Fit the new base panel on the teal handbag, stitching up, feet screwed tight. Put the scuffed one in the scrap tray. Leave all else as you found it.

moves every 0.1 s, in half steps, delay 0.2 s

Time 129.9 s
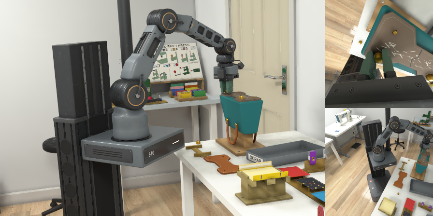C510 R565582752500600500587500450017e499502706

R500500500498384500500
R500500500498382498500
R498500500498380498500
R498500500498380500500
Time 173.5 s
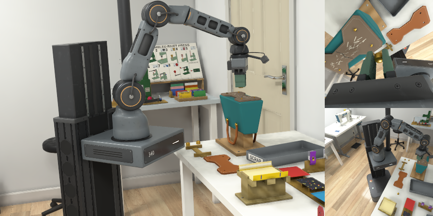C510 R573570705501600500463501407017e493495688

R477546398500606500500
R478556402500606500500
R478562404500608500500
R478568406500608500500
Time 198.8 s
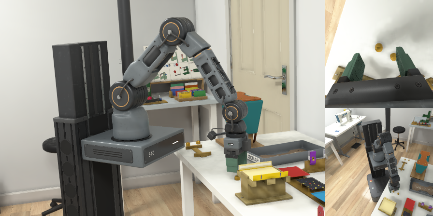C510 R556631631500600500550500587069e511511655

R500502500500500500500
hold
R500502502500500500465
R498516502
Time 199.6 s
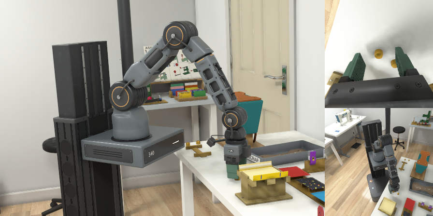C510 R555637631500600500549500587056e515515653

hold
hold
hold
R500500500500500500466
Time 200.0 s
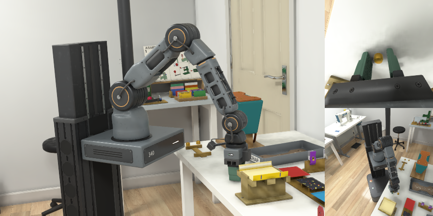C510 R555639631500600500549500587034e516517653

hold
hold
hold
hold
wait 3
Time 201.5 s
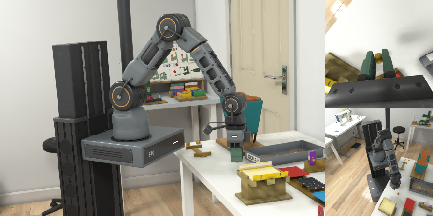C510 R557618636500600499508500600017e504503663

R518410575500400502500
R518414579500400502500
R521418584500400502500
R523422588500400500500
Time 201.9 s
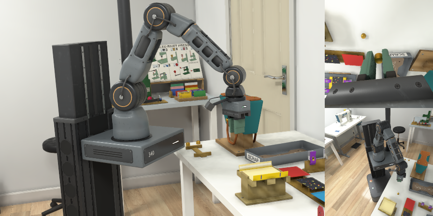C510 R560597651500600500438500578017e494496673

R522426592500400500500
R522430594500400500500
R524436598500400502500
R527444602500400502500
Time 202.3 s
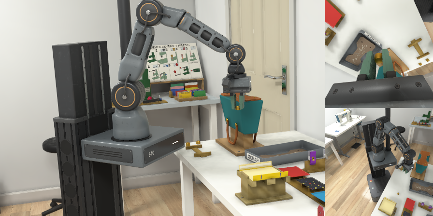C510 R564582668500600499403501523017e489493678

R527454606500400500500
R528466610500400500500
R525486604500400502500
R523514588500400502500
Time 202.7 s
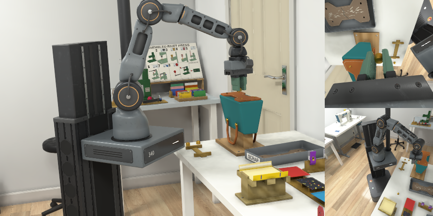C510 R570569693500600499419500442017e489493685

R517538565502402500500
R510554537502408500500
R506554515500424500500
R503540506500454500500
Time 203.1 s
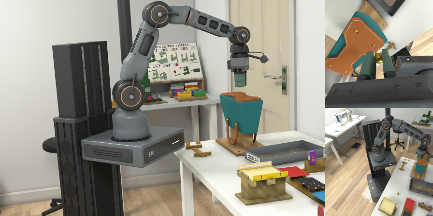C510 R574573711500600500479500402017e496497690

R500522500500480500500
R500510498500492500500
hold
R500500500
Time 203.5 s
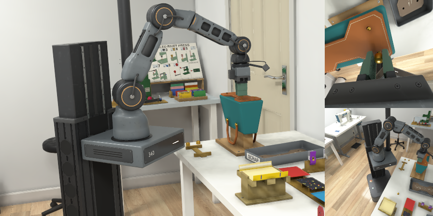C510 R574580712500600500509500400017e498498691

hold
R500502500
R500510500
R500514500500514500500
R498508500500540500500
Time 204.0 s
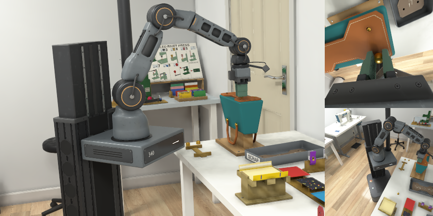C510 R574581712500600500510500401017e498498691

R498504500500568498500
R498504500502592500500
R498504500502606500500
R498504500502612498500
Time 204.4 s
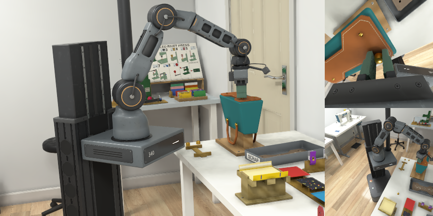C510 R574582712500600500464500407017e499498691

R500504500502612498500
R500504500502614498500
R500504500502614498500
R500504502502614498500
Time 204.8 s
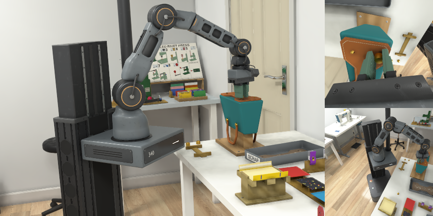C510 R574582711499600499407499464017e499498691

R500504502502612496500
R500504500502612496500
R500504500502612496500
R502504500502614498500
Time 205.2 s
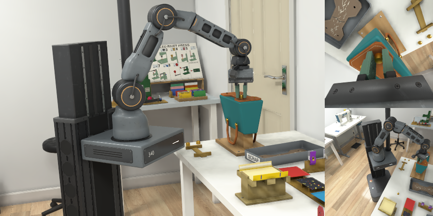C510 R574582711499600500406499535017e499498691

R502504500502614498500
R502506500500614498500
R502506500500614498500
R502506500502612498500
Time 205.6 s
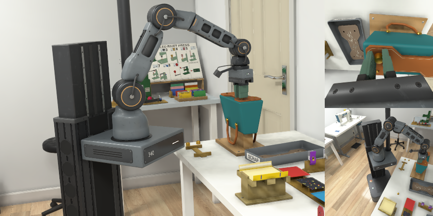C510 R574582712500600500464500593017e499498691

R502506500502612498500
R500506500500612498500
R500506500502614498500
R500506498502614498500
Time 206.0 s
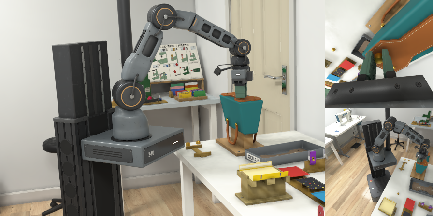C510 R574582712500600500554501584017e499498691

R500504498502612498500
R500504498502612498500
R500502498502614498500
R500502498502614498500
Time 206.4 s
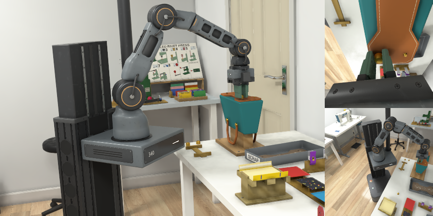C510 R574582712499600500599501516017e499498691

R500500498500612498500
R498498498500614498500
R498498498500606498500
R498498498500586498500
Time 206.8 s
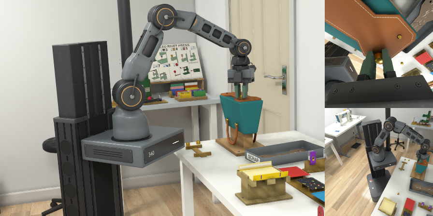C510 R574582712499600500577501437017e499498691

R498498498500560498500
R498498500500530498500
hold
hold
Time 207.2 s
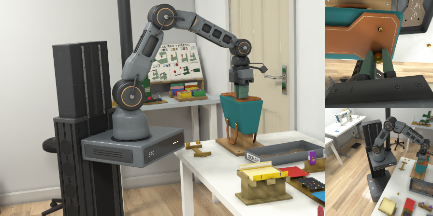C510 R574582712500600500542500409017e499498691

hold
R498496500
R498494500
R498492500
R498498500500500500500
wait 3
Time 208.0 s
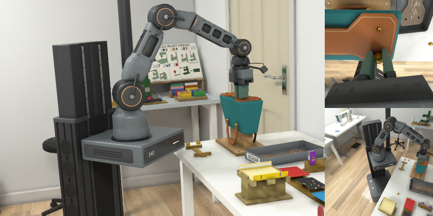C510 R574582712500600500541500409017e499498691

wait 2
R498498500500500498510
R498500500500498498507
R498500500500496500500
R498498500500494500500
R500498500500488500500
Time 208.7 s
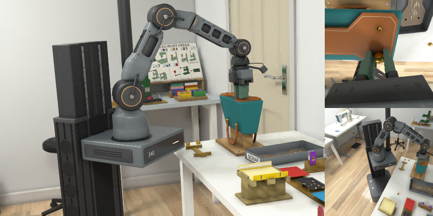C510 R574582712500600500543500410027e499498691

R500500500498466500500
R500500500498438500500
R500500500500410500500
R500500500500392500500
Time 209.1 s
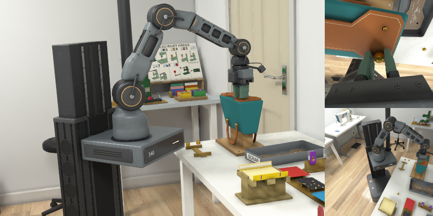C510 R574582712500600500565500424024e499498691

R500500500498384500500
R500500500498382500500
R500500498500382500500
R500500498500382502500
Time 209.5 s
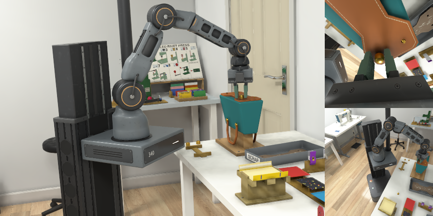C510 R574582712500600500600500498024e498498691

R500500500498380502500
R500500500498380500500
R500500500500382500500
R500500500500380500500
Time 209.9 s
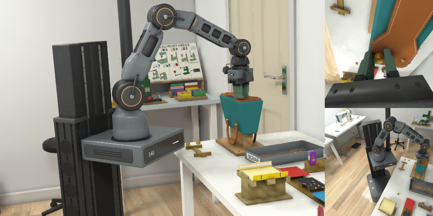C510 R574582712500600500564500577024e499498691

R500500500498380500500
R500500500498382500500
R498500498498382500500
R500500498498380500500
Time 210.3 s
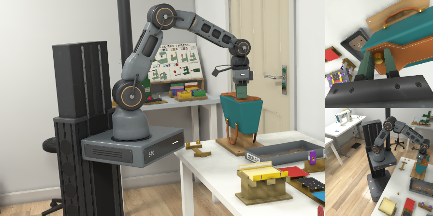C510 R574582712500600500491500600024e499498691

R500500500498382500500
R500500500498382502500
R500500500498380502500
R500500500500380500500
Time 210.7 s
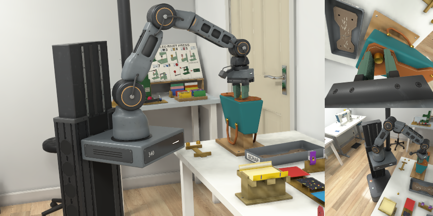C510 R574582712500600500417500556024e498498691

R500500500500382500500
R500500498498382500500
R500500498498380500500
R498500500498380500500
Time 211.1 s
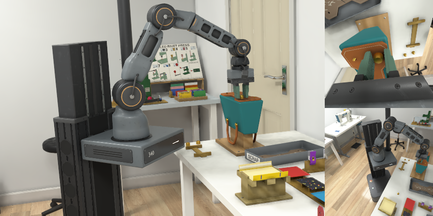C510 R574582712500600500405500470024e498498691

R498500500500382500500
R500500500500386500500
R500500500498400500500
R500500500498422500500
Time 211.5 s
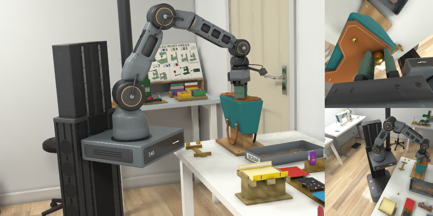C510 R574582712500600500474500404024e498498691

R500500500500458500500
R500500498500486500500
hold
hold
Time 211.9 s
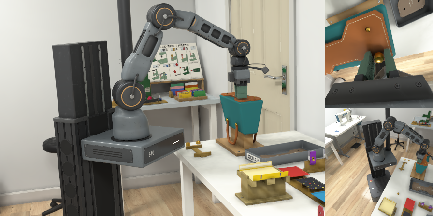C510 R574582712501600500510500401024e498498691

R502500500500504500476
R504502502500506500500
R502502502500508500500
R500500500500512500500
R500498500500534500500
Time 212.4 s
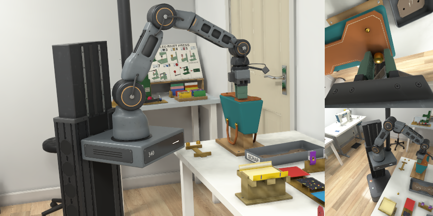C510 R574583712500600500508500400023e499498691

R500498500502560500500
R500498500502588500500
R500498500502608500500
R500498500502618500500
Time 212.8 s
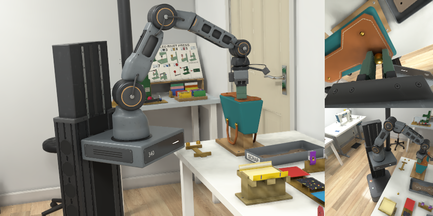C510 R574583712500600500474500404018e499498691

R500498500502620498500
R500498500502618498500
R500498500504618498500
R500498500502620498500
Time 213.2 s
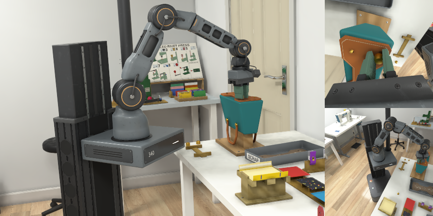C510 R574583712500600499414499449018e499498691

R500498500502620496500
R500498500502618496500
R500500500502618496500
R500500500500618496500
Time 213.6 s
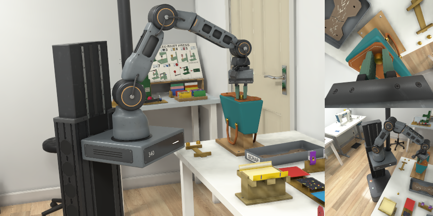C510 R574583712499600500406499535018e499498691

R500500500500618498500
R500500500500620498500
R500500500500620498500
R500500500500618498500
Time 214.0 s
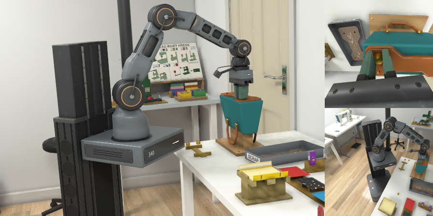C510 R574583712499600500479500598018e499498691

R500500500500618498500
R500500500500620498500
R500500500500620498500
R500500500500620498500
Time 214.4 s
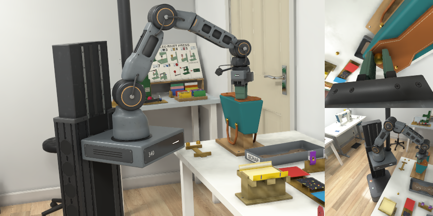C510 R574583712499600500554500584018e499498691

R500500500500618498500
R500500500500618498500
R500500500500620498500
R500500500500620498500
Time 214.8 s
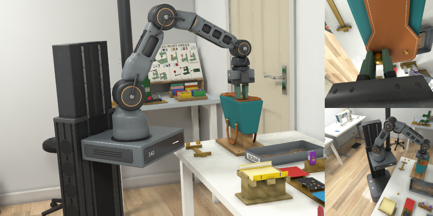C510 R574583712499600500600501499018e499498691

R500500500500616496500
R500500500500600496500
R500500500500576498500
R500500500500542498500
